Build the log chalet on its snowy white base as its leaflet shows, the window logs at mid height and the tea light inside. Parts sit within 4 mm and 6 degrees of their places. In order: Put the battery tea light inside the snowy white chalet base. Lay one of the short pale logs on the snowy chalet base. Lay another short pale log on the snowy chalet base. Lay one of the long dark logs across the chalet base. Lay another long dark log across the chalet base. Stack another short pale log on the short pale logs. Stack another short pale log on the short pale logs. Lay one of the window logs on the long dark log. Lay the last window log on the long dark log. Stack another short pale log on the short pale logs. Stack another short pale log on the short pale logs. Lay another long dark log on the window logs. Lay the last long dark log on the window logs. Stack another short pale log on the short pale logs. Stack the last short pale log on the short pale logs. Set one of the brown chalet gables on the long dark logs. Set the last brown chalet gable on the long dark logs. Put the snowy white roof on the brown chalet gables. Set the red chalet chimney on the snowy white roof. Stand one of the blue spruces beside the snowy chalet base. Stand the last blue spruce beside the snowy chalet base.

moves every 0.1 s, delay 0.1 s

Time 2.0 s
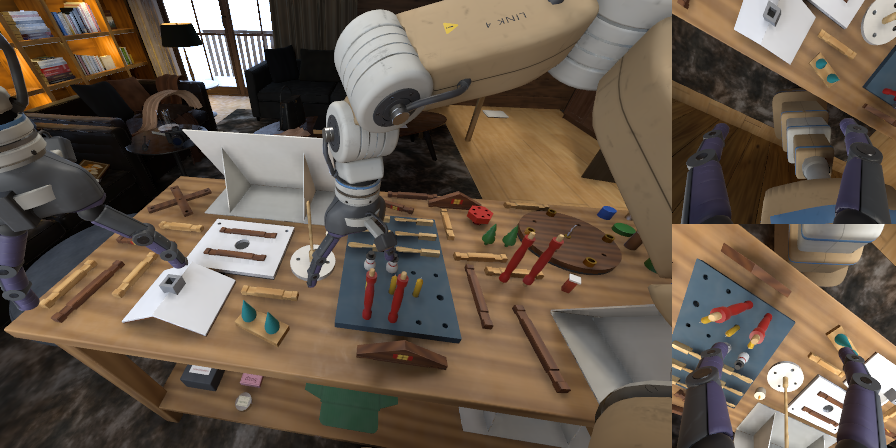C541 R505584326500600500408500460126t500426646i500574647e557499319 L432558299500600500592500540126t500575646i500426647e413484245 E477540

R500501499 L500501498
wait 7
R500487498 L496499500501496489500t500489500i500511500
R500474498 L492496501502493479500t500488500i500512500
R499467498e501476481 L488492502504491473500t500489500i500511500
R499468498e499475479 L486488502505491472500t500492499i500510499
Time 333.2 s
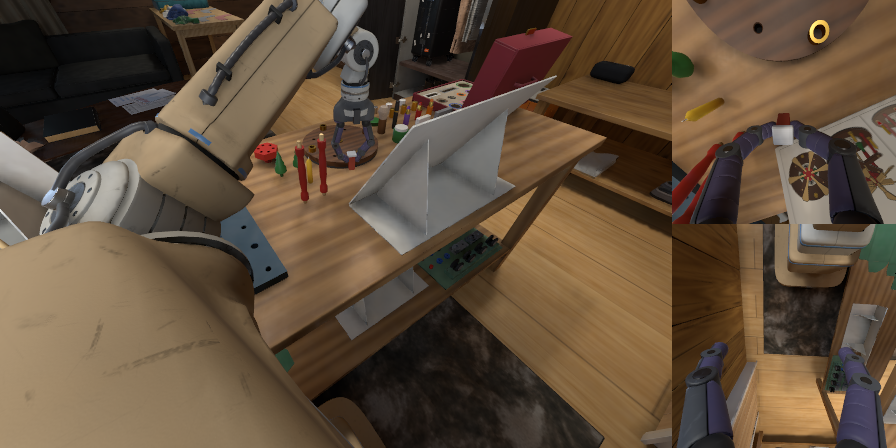C546 R591554242500600500442500582126t500426646i500574647e588485187 L507584401500600500599500515010t500513645i500487646e491509346 E555545

L485440493
L485441493
L485441493
L482443493
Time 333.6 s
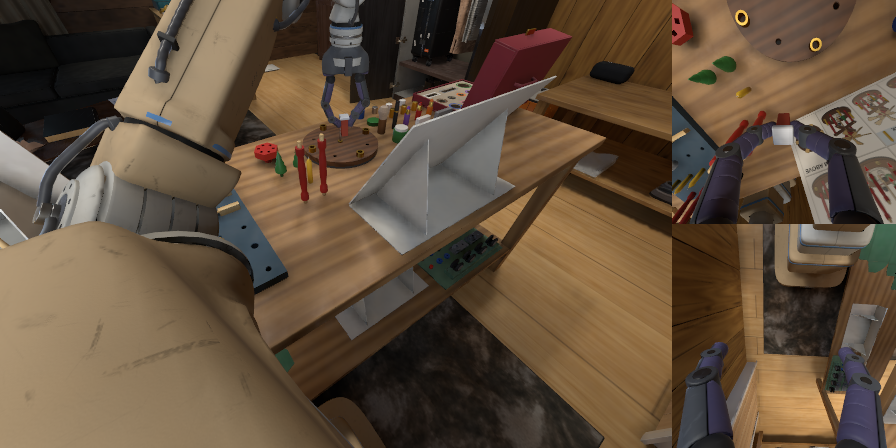C546 R591554242500600500442500582126t500426646i500574647e588485188 L502559399500600500599500515010t500513645i500487646e481497344 E555545

L477451491
L470463489e475481490
L463477487
L463489488
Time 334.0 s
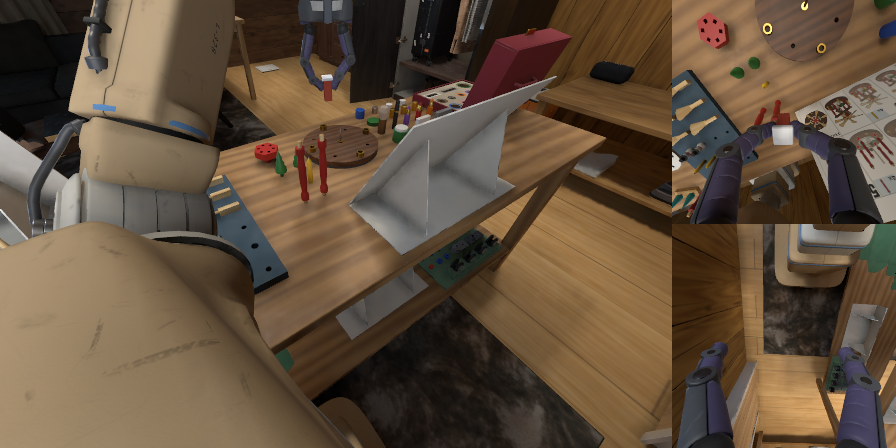C546 R591555242500600500442500582126t500426646i500574647e588486188 L491540396501600500599499515010t500513645i500487646e468489341 E555545

L471497490
L482501493
L492502495
hold
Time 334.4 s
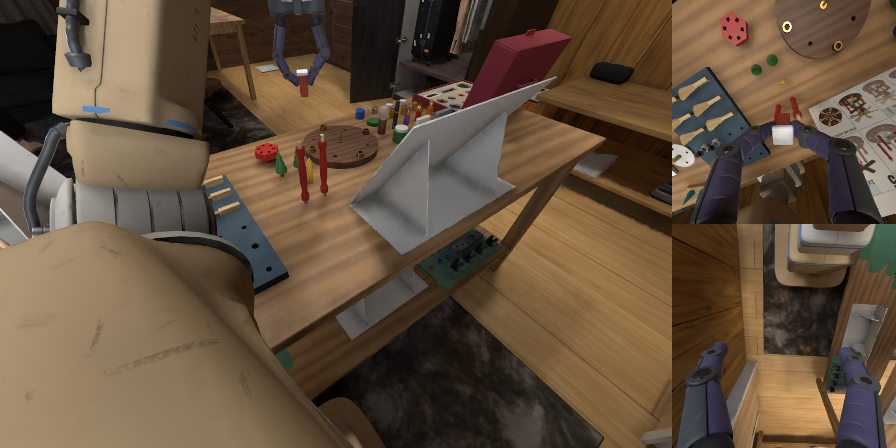C546 R591555242500600500442500582126t500426646i500574647e589486188 L481538393500600500599500515010t500513645i500487646e463484337 E555545

hold
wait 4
L500502497
hold
hold
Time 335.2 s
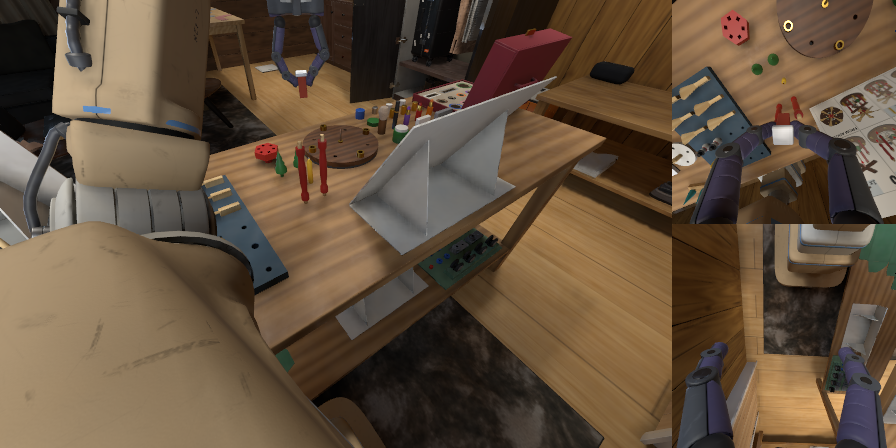C546 R591555242500600500442500582126t500426646i500574647e588486188 L481539393500600500599500515010t500513645i500487646e464484337 E555545

L499501498
hold
B497500500
B490499500
B482499500
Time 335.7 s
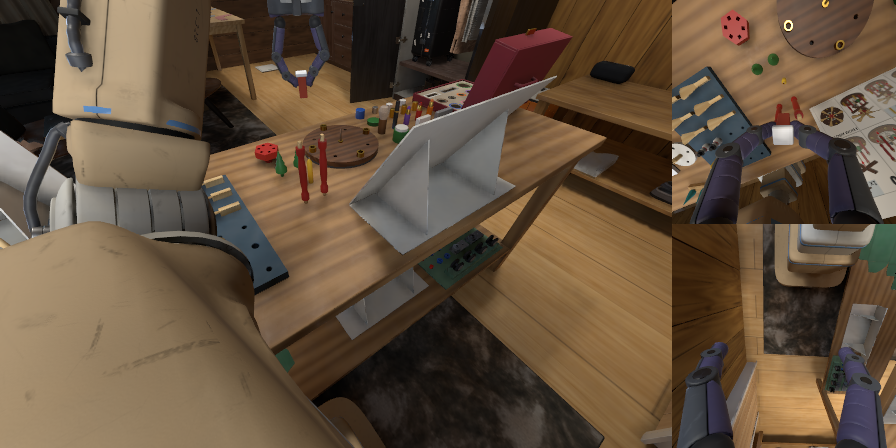C546 R591555242500600500442500582126t500426646i500574647e588485188 L481539393500600500599500515010t500513645i500487646e463484337 E555545

B475498500
B467498500
B461497500
B453497499
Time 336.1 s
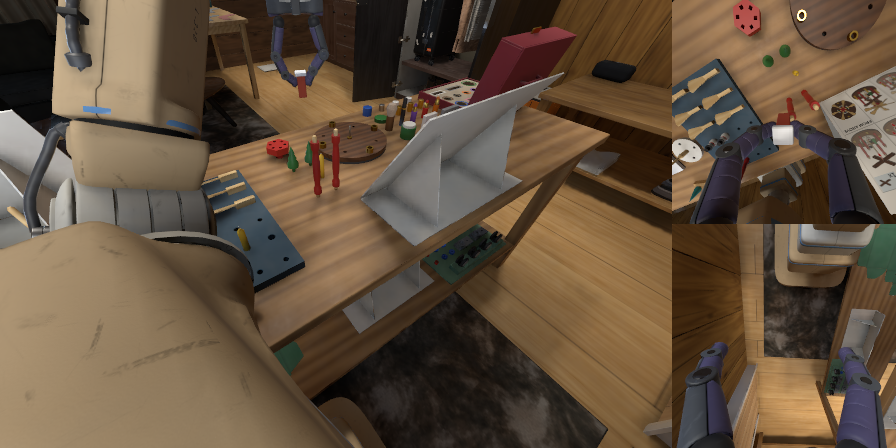C546 R591555242500600500442500582126t500426646i500574647e590485188 L481539393500600500599500515010t500513645i500487646e465484338 E555545

B448497499
B443496500
B437496500
B432496500
